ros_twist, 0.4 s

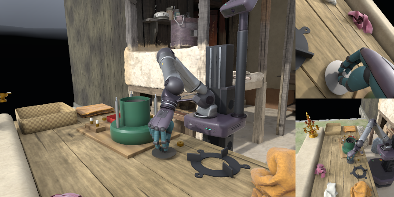R 601 186 33, 1 -1 -100, 96 27 1, 8, tips 16 33 124, 24 54 125, 5 58 126, -10 43 56, -22 42 51. Base. Camera 1095 676 347, -64 -74 -19, -75 66 -4

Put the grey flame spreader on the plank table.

twist: {linear: {x: -0.005, y: -0.003, z: 0.085}, angular: {x: 0.02, y: 0.00, z: -0.02}}
gripper: {position: 0.027}
thumb: {thumb_x: -0.001, thumb_y: -0.017, thumb_z: 0.001}
index: {index_x: 0.001, index_y: 0.029, index_z: 0.001}
middle: {middle_x: 0.000, middle_y: 0.022, middle_z: -0.001}
ring: {ring_x: 0.000, ring_y: -0.006, ring_z: 0.017}
little: {little_x: -0.001, little_y: -0.003, little_z: 0.010}
cmd_vel: {linear: {x: 0.000, y: 0.000}, angular: {z: 0.000}}
